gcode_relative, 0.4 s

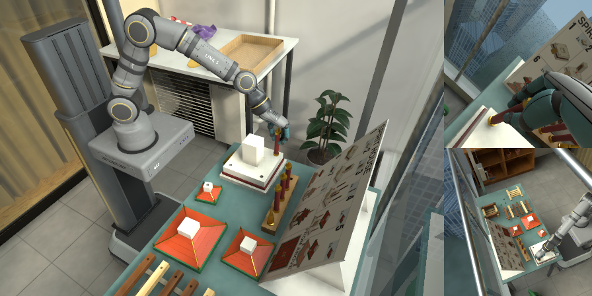R 526 175 117, 0 2 -100, 100 1 0, 9, tips 13 27 105, 18 47 106, 3 50 106. Camera 784 -498 708, -44 62 -66, 85 52 -8

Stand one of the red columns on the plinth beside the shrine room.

G91 G1 X0.4 Y0.7 Z-0.2 A0.0 B0.0 C0.0 S9.3
M100 (thumb) 0.1 -5.7 1.3
M100 (index) 0.9 5.5 1.6
M100 (middle) -0.1 2.2 0.4
